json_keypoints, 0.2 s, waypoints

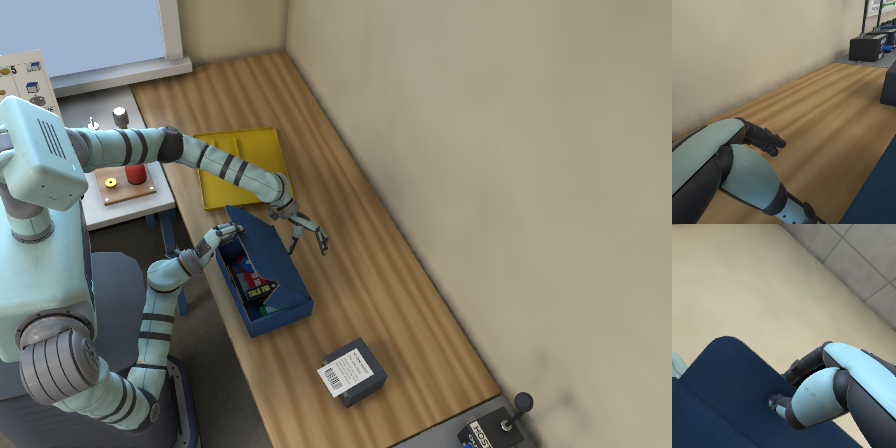R 409 84 249, 93 26 -27, 27 3 96, 0, tips 14 37 102, 17 47 104, 4 47 103. L 598 111 66, -13 -56 -82, -98 21 0, 80, tips 13 7 104, 18 -86 105, 3 -86 106. Base. Camera 258 -706 1376, 27 54 -80, 95 -30 12
{"right": {"points": [298.1, 52.0, 281.4, 406.7, 83.2, 239.7, 412.0, 83.9, 259.0], "thumb": [13.7, 36.8, 101.8], "index": [17.4, 46.6, 104.4], "middle": [4.4, 47.1, 103.5]}, "left": {"points": [613.5, 177.8, 164.0, 549.4, 121.4, 65.9, 647.4, 99.9, 65.6], "thumb": [13.0, 7.3, 104.2], "index": [18.0, -85.8, 105.4], "middle": [3.3, -85.5, 105.5]}, "base": [0.0, 0.0, 0.000]}

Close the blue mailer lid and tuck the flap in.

{"right": {"points": [289.4, 51.2, 254.4, 403.2, 83.3, 231.5, 405.4, 83.5, 251.4], "thumb": [16.3, 57.7, 90.6], "index": [16.5, 28.3, 95.0], "middle": [4.3, 40.5, 100.2]}, "left": {"points": [613.7, 177.7, 163.9, 549.5, 121.3, 65.8, 647.6, 99.8, 65.4], "thumb": [13.1, 7.4, 104.6], "middle": [3.4, -85.7, 105.5]}, "base": [0.0, 0.1, 0.000]}
